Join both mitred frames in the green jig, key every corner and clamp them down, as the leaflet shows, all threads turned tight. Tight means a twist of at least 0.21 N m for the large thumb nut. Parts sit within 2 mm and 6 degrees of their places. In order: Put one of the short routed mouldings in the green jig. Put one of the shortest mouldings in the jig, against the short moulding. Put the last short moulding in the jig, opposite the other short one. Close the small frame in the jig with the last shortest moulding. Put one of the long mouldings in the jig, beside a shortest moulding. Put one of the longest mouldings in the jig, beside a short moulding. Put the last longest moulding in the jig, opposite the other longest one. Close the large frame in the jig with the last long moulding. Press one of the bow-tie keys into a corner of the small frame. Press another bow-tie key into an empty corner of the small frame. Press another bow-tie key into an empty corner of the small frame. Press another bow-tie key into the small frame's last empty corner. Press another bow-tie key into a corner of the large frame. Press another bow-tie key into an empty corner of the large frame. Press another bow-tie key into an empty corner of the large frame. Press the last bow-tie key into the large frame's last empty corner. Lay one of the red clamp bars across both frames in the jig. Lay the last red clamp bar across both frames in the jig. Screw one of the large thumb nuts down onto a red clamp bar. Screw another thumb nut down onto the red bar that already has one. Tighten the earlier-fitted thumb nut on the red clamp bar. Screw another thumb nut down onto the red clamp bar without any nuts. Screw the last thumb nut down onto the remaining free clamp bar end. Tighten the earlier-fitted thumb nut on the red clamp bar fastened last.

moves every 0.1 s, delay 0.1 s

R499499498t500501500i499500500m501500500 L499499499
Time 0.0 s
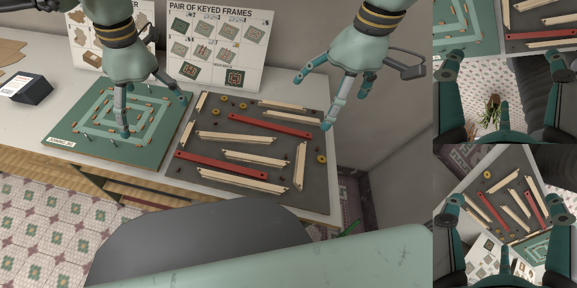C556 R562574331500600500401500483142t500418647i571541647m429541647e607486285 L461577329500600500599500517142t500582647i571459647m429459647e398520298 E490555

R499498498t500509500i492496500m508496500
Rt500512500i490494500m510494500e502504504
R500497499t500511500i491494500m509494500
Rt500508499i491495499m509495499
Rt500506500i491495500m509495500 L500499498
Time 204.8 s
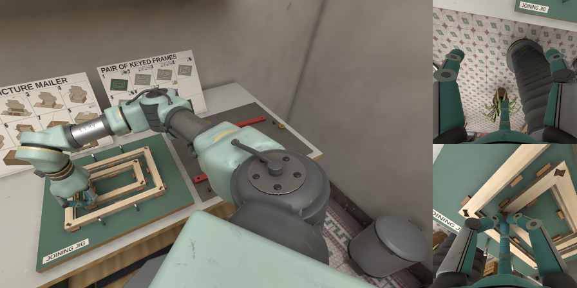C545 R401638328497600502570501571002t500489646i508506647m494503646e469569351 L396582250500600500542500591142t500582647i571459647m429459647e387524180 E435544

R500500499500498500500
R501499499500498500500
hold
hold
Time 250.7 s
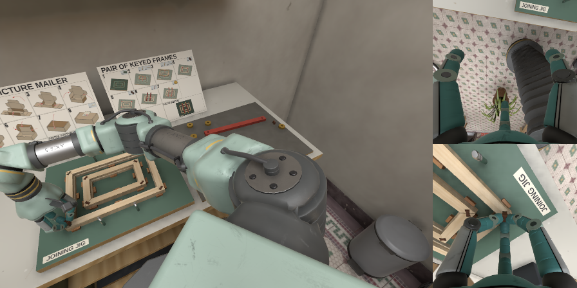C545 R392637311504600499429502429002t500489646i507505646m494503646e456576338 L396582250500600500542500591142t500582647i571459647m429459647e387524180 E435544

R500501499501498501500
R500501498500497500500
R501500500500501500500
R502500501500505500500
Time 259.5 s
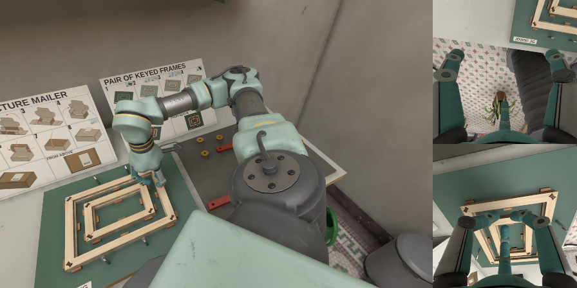C545 R457627342499600500485500401023t500481647i517510646m483510647e526561367 L396582250500600500542500591142t500582647i571459647m429459647e386524180 E435544

R560499531500482499500
R560499531500482500500
R560498531500481500500
R560498531500481500500
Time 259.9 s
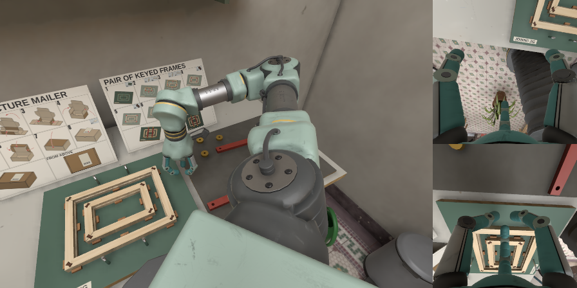C545 R478627353500600500506500400023t500481647i517510646m483510647e549553363 L396582250500600500542500591142t500582647i571459647m429459647e386524180 E435544

R560498532500482500500
R560498532500482500500
R560498532501482500500e542479475
R560499531501481500500e537482475
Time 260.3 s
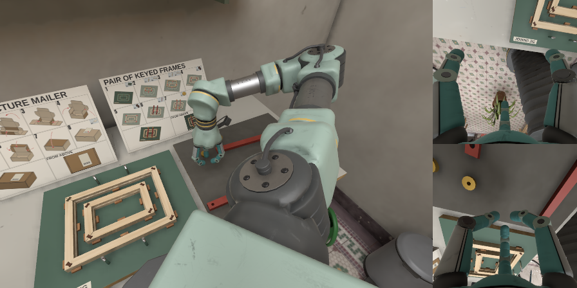C545 R498627365500600500528500404023t500481647i517510646m483510647e566544355 L395582250500600500542500591142t500582647i571459647m429459647e386524180 E435544

R560499531501482500500e534485475
R561499531500482500500
R561498531500482500500
R560498532500481499500
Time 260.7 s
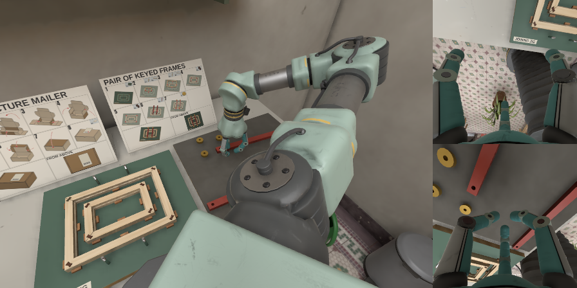C545 R518627376499600500547500412023t500481647i517510646m483510647e577538346 L395582250500600500542500591142t500582647i571459647m429459647e386524180 E435544

R560498532501481499500
R560498532501481500500
R561498531501481500500e510497490
R560498531500481500500e507500493
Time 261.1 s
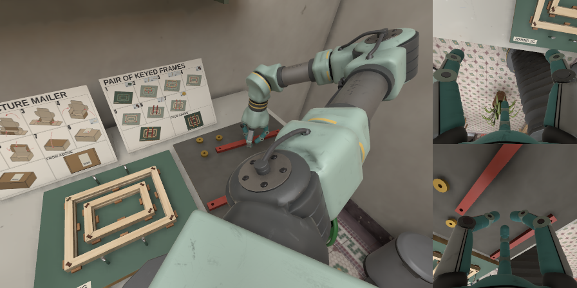C545 R538627387500600500565500424023t500481647i517510646m483510647e582534341 L395582250500600500542500591142t500582647i571459647m429459647e386524180 E435544

R560499531500481500500e504504497
R560499531500482500500e500505501
R560499531501482500500e498509504
R558500530501482500500e494512509
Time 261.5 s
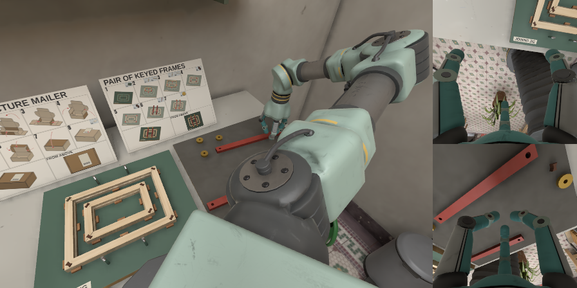C545 R559627398499600499580500440023t500481647i517510646m483510647e583536340 L395582250500600500542500591142t500582647i571459647m429459647e385524180 E435544

R554504529501483499500e491518512
R548509525501484499500
R540515520501487499500
R528518514501491500500
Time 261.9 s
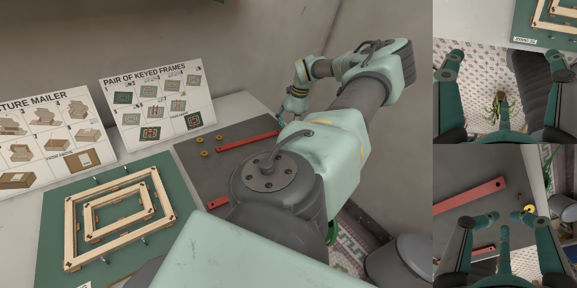C545 R577630408500600500590500457023t500481647i517510646m483510647e580543344 L395582250500600500542500591142t500582647i571459647m429459647e385524180 E435544

R516518508500495500500
R507513503
R503507500
hold
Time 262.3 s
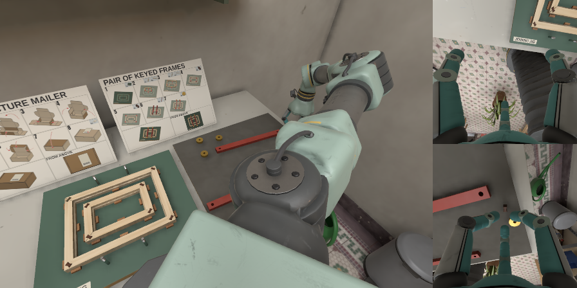C545 R582636411499600499593500462023t500481647i517510646m483510647e576548347 L395582250500600500542500591142t500582647i571459647m429459647e385524180 E435544

hold
hold
hold
hold
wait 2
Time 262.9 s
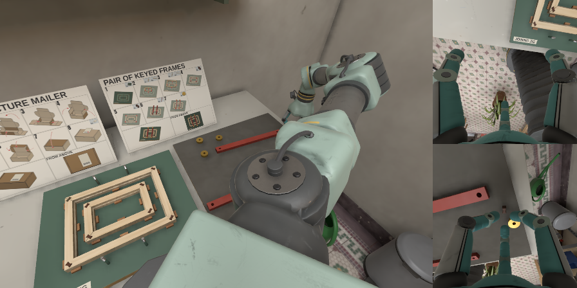C545 R582636411500600499593500462023t500481647i517510646m483510647e576548347 L395582250500600500542500591142t500582647i571459647m429459647e385524180 E435544

R499498497
hold
hold
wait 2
R500505498501498500500
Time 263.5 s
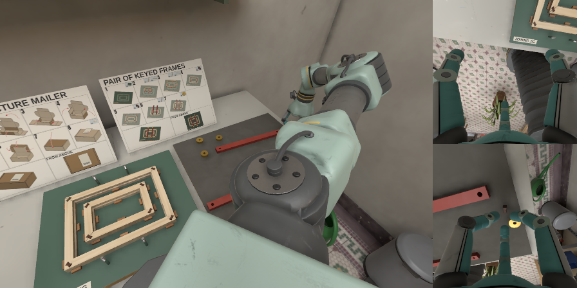C545 R582636411500600499593500462023t500481647i517510646m483510647e577547347 L395582250500600500542500591142t500582647i571459647m429459647e385524180 E435544

R499512497
R499517496501497499500
R500517497
R500514498
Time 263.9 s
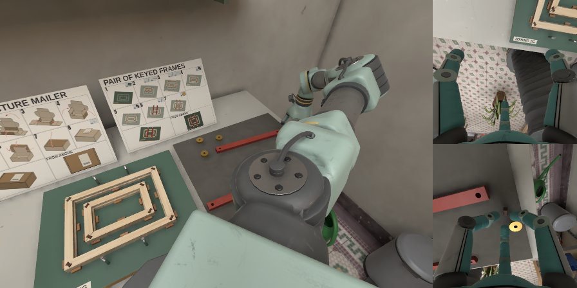C545 R582641410500600500594500465023t500481647i517510646m483510647e576550347 L395582250500600500542500591142t500582647i571459647m429459647e385524180 E435544

R500511498
R500507498
hold
hold
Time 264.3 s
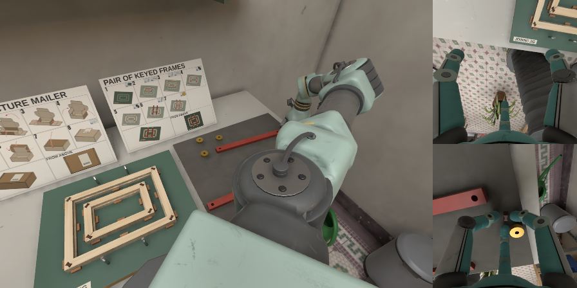C545 R582645410501600500594500465023t500481647i517510646m483510647e575552348 L395582250500600500542500591142t500582647i571459647m429459647e386524180 E435544

hold
Rt500504500i497498500m504498500
Rt500505500i496498500
Rt500505500m504497500
Rt500505500i496498500m505497500
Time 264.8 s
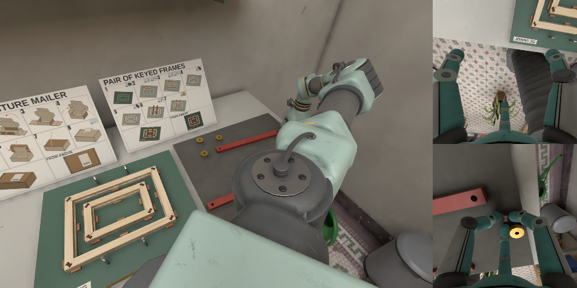C545 R582645410501600500594500465015t500485647i514508646m486508647e575552348 L395582250500600500542500591142t500582647i571459647m429459647e385524180 E435544

Rt500505500i496498500
Rt500505500i496498500m505497500
Rt500505500i496498500m505497500
Rt500500499i501500500m505497500
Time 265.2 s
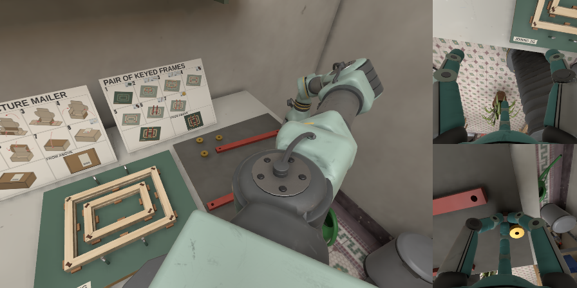C545 R582645410501600500594500465005t500490647i510507647m491505647e575552348 L395582250500600500542500591142t500582647i571459647m429459647e385524180 E435544

Rt500499499m505497499
Rt500505498i495496497m504498497
Rt500509497i490494495m505497496
Rt500507498i492495497
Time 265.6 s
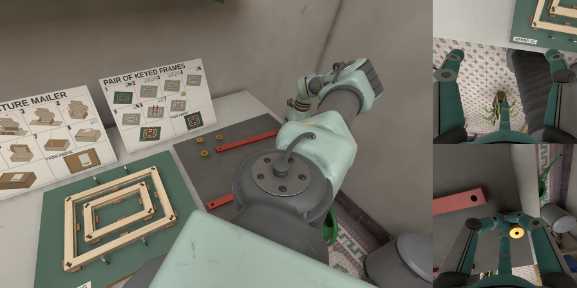C545 R582645410501600500594499465002t500491647i510507647m494503646e575552348 L395582250500600500542500591142t500582647i571459647m429459647e385524180 E435544

Ri493495497
Rm505497497
Ri493494496
hold
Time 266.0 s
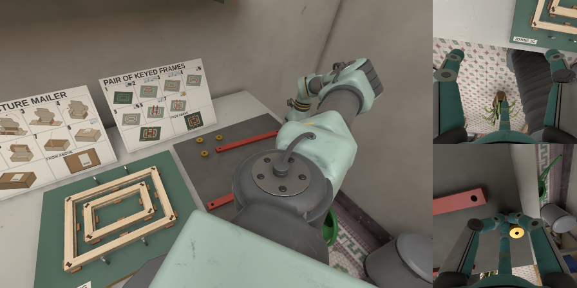C545 R582645410501600500594499465002t500491647i510507647m494503646e575552348 L395582250500600500542500591142t500582647i571459647m429459647e386524180 E435544

R501496498t500506497
R500485498
R500472498i492494495
R498457497
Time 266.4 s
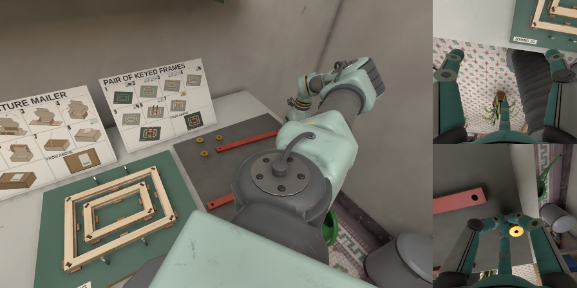C545 R582641410501600500594500465002t500492647i510507647m494503646e576549347 L395582250500600500542500591142t500582647i571459647m429459647e385524180 E435544

R493450495i492493495e512474488
R478454489500502500500t500507496m506497497
R462464483i491493495m506497496
R448477478500503500500
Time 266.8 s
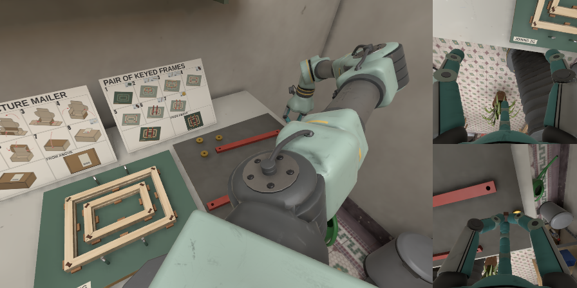C545 R576627408501600501593499464002t500492647i510507647m495503646e581539343 L395582250500600500542500591142t500582647i571459647m429459647e385524180 E435544

R440487475500504500500
R436494473500504501500m506497497
R435498472501504501500e497496502
R435499472501504501500
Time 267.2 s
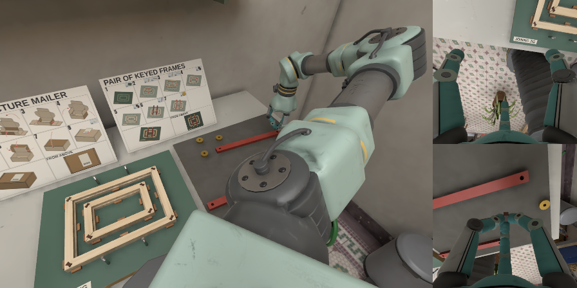C545 R555624399501600501592499460002t500492646i510507647m495503646e581534341 L395582250500600500542500591142t500582647i571459647m429459647e386524180 E435544

R435499472501504501500
R435499472500505500500
R435499471500505500500
R435499471500504500500
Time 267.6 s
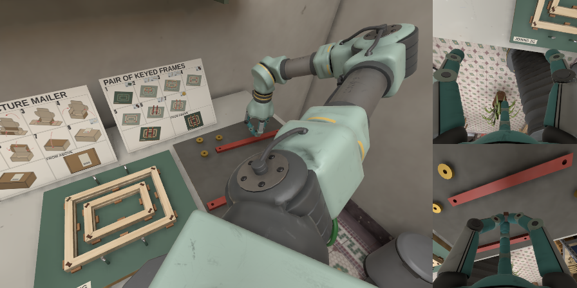C545 R532624390501600502589500455002t500492646i510507647m495503646e577534345 L395582250500600500542500591142t500582647i571459647m429459647e386524180 E435544

R435499472500504501500t500508496i491492494m505498497e478517521
R435499472500504501500
R435498473500504501500
R435499472500504500500
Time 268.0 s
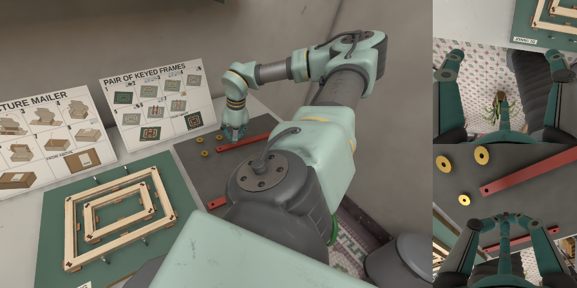C545 R510624381501600502587500451002t500492646i510507647m495503646e570540352 L395582250500600500542500591142t500582647i571459647m429459647e386524180 E435544

R435499472500504500500
R435499472500504500500
R435499472500504500500
R435499471500504501500
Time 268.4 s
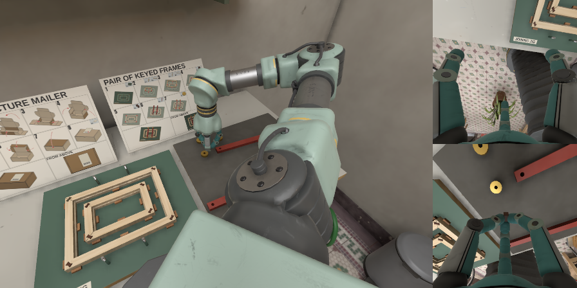C545 R488624372501600502585500447002t500492646i510507647m495503646e555549360 L395582250500600500542500591142t500582647i571459647m429459647e386524180 E435544

R435499471501504501500
R435498472501504500500
R435498472501504500500
R435498472501504500500
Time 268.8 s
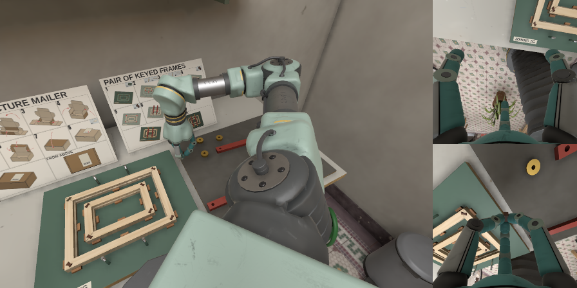C545 R465624363501600502582501443002t500492646i510507647m495503646e535559366 L396582250500600500542500591142t500582647i571459647m429459647e386524180 E435544

R435499472501504500500
R435499472501504500500
R435499472501504500500e429512495
R435499472501504501500
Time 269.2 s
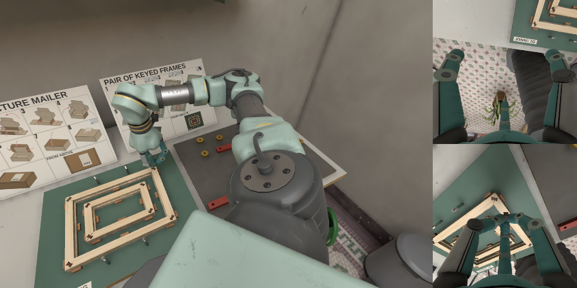C545 R443625354502600503579501439002t500492646i510507647m495503646e512566366 L396582250500600500542500591142t500582647i571459647m429459647e386524180 E435544

R435498472501504501500
R435498472500504501500
R435498471500504500500
R435499472501504500500
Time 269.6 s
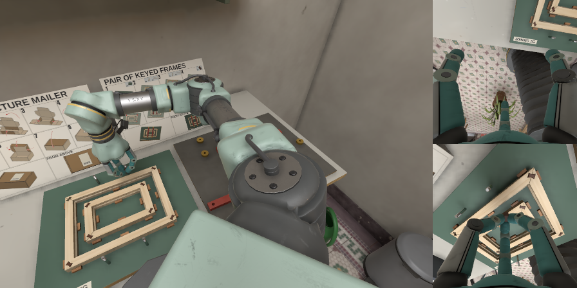C545 R421624345501600503576501435002t500492646i510507647m495503646e488568361 L396582250500600500542500591142t500582647i571459647m429459647e387524180 E435544

R436499472501504500500
R437499472501504501500
R438500473501504501500
R443503474501504501500
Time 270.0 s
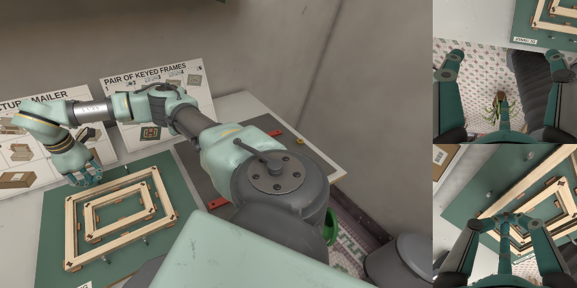C545 R399625336502600504573501432002t500492646i510507647m495503646e467568350 L396582250500600500542500591142t500582647i571459647m429459647e387524180 E435544

R449506477501503501500
R463510483e463499465
R476513489501502501500
R489510495
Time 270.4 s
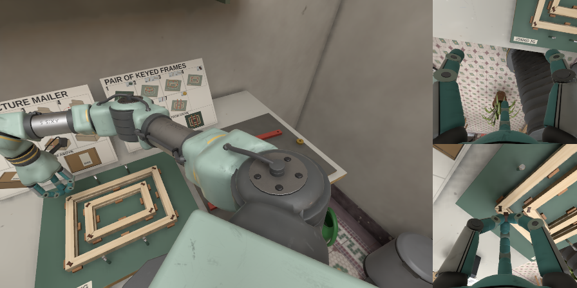C545 R384628330502600504571502429002t500492646i510507647m494503646e454567338 L396582250500600500542500591142t500582647i571459647m429459647e387524181 E435544

R495506497500501501500
hold
hold
hold
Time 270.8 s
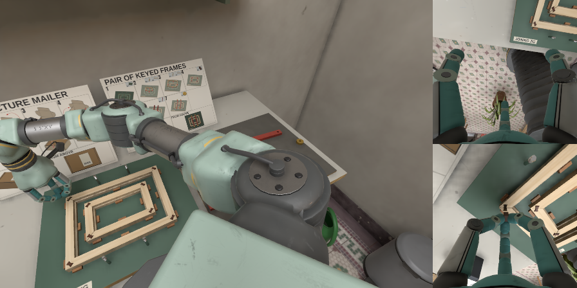C545 R382630329501600504570502429002t500492646i510507647m495503646e452568336 L396582250500600500542500591142t500582647i571459647m429459647e387524180 E435544

hold
hold
Rt499508496i490491494
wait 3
R502499499
R503499500
hold
hold
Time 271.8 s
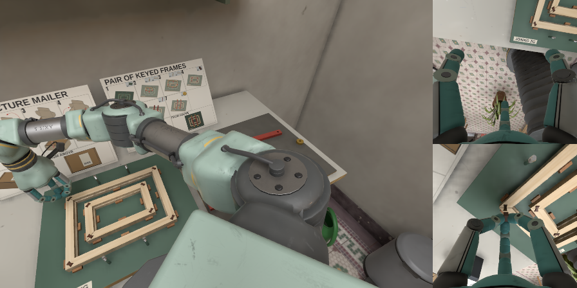C545 R383630330501600504570502429002t500492646i510507647m494503646e453568337 L396582250500600500542500591142t500582647i571459647m429459647e387524180 E435544

hold
hold
R501504500
R501510500500500499500
R501514501
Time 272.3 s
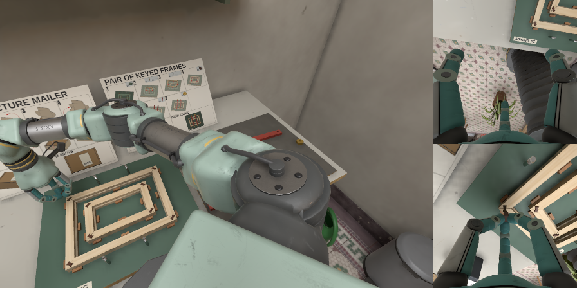C545 R383631330501600504570502429002t500492646i510507647m494503646e452569336 L396582250500600500542500591142t500582647i571459647m429459647e387524180 E435544

R501513501
R501509501501500499500
R501505500
hold
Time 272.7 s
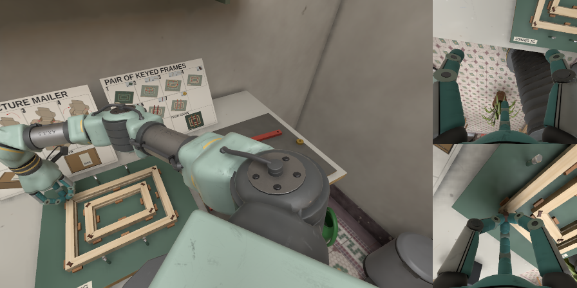C545 R383636330503600504570501429002t500492646i510507647m494503646e452571334 L396582250500600500542500591142t500582647i571459647m429459647e387524180 E435544

hold
hold
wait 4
R501500499
R501501499
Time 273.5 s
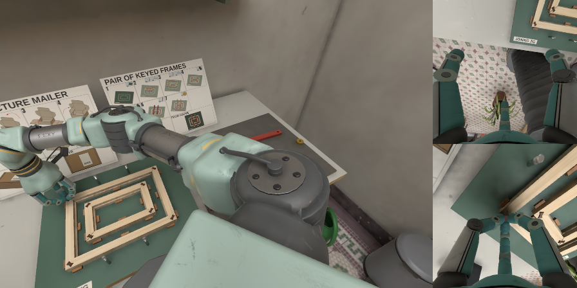C545 R383636330503600505570501429002t500492646i510507647m494503646e451571334 L396582250500600500542500591142t500582647i571459647m429459647e387524180 E435544

R501502499499498500500
R501501499
R502500499500501500500
R503499499500505500500
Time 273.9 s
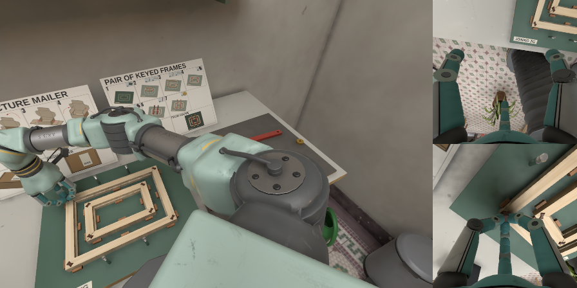C545 R383637330503600504571501430002t500492646i510507647m494503646e451572334 L396582250500600500542500591142t500582647i571459647m429459647e387524180 E435544

R503499499500502500500
R502499500500497500500
R501499499500498500500
R500499499500504500500
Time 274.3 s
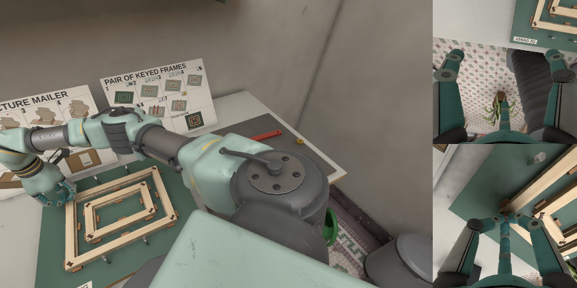C545 R383637330503600504571501430002t500492646i510507647m494503646e451572334 L396582250500600500542500591142t500582647i571459647m429459647e387524180 E435544

R500500499500504500500
R501501499500500500500
hold
hold
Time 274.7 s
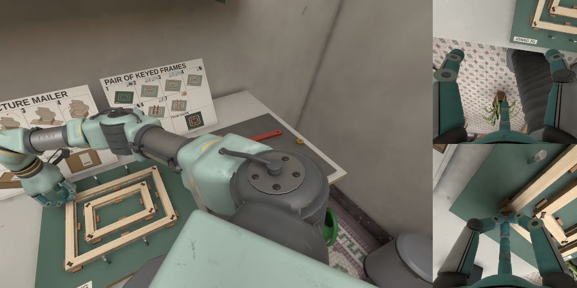C545 R383638330504600504570500428002t500492646i510507647m494503646e451572334 L396582250500600500542500591142t500582647i571459647m429459647e387524180 E435544

hold
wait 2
Rt500504498i495496497m503499499
R502498500t500499500i499500500m501500500
Rt500498500i501501500m499501500
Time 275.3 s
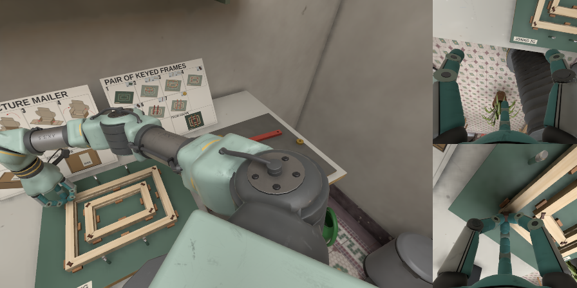C545 R383638330503600504570501428003t500491647i510508647m494504646e451572334 L396582250500600500542500591142t500582647i571459647m429459647e387524180 E435544

Rt500497500i503501500m498501500
Rt500497500i504501500m496502500
Rt500492500i507503500m492505500
Rt500492500i505502500m491505500
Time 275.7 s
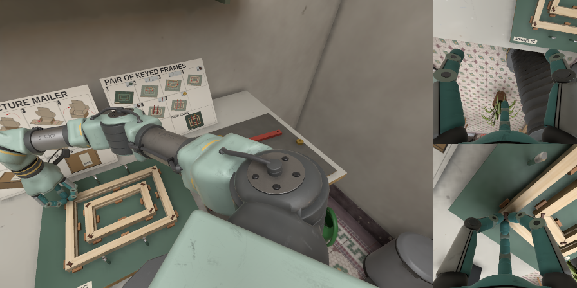C545 R383638330504600504570500428011t500486647i514509647m490506646e451572334 L396582250500600500542500591142t500582647i571459647m429459647e387524180 E435544

hold
hold
hold
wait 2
R502495500
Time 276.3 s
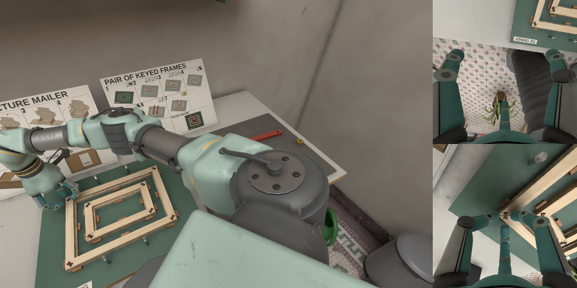C545 R383638330503600504570501428023t500480647i517510647m484510646e451572334 L396582250500600500542500591142t500582647i571459647m429459647e387524180 E435544

R502490502500499501500
R504487507499500502500
R508488515497500503500
R509493518496500503500
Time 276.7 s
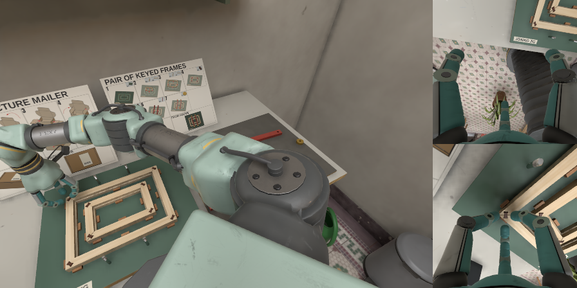C545 R383635332502600503570501429023t500480647i517510647m484510646e453570337 L396582250500600500542500591142t500582647i571459647m429459647e387524180 E435544

R508499514496500502500
R504504507
R502507502
R501507499
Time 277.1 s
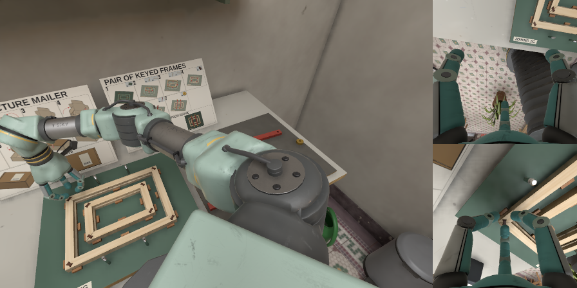C545 R385636336500600500570500429023t500480647i517510647m484510646e456571339 L396582250500600500542500591142t500582647i571459647m429459647e387524180 E435544

R501506498
R501504498
hold
Rm499500501
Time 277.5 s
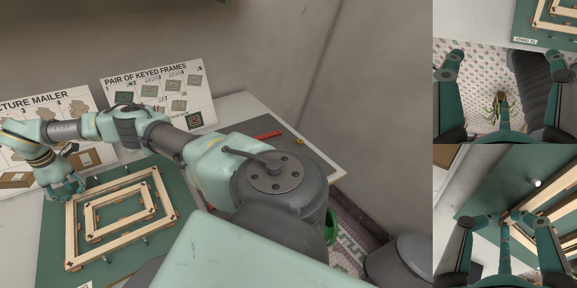C545 R385638336500600500570500429023t500480647i517510647m484509646e456572339 L396582250500600500542500591142t500582647i571459647m429459647e387524180 E435544

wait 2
R504488501t500492500i507503500m491505501
R508476503500499500500t500489500i510505500m486508501
R522468509500497500500t500490500m488507500
R537470516500495500500m495503500 L502498499
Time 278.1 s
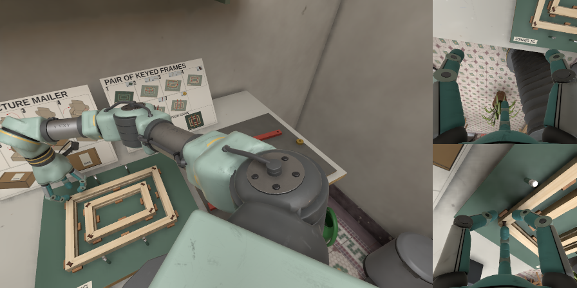C545 R386633337500600499570500429040t500472647i523514647m475514647e458569342 L396582250500600500542500591142t500582647i571459647m429459647e387524180 E435544

R551479522500494500500
R558487526500493500500m501499500e549498536
R561493527500493500500
R562497527500493500500
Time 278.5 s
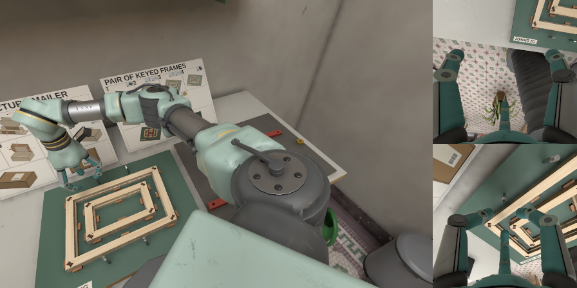C545 R402627344500600500575500434047t500469647i527515647m472516647e475567355 L396582250500600500542500591142t500582647i571459647m429459647e387524180 E435544

R562499527500493499500m501500500
R562499527500492499500
R562499527500492499500
R563498527500492500500
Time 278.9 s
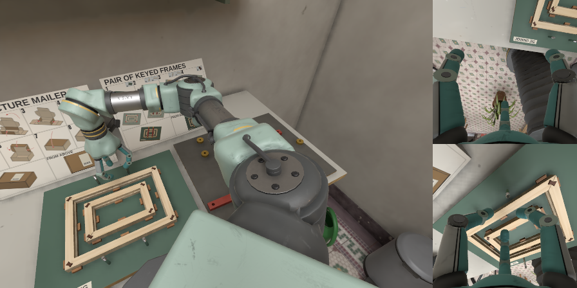C545 R423627354500600500581500441046t500469647i527515647m473516647e496566364 L396582250500600500542500591142t500582647i571459647m429459647e387524180 E435544

R563498527499493500500
R563498527499493500500
R562499527500493499500
R562498527500492499500
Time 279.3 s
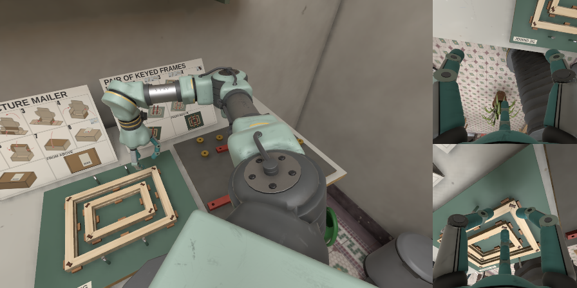C545 R444627364499600500586500449046t500469647i527515647m473516647e518563367 L396582250500600500542500591142t500582647i571459647m429459647e386524180 E435544

R562499527500492499500
R562498527500492500500
R562499527500493500500
R562498527500493500500
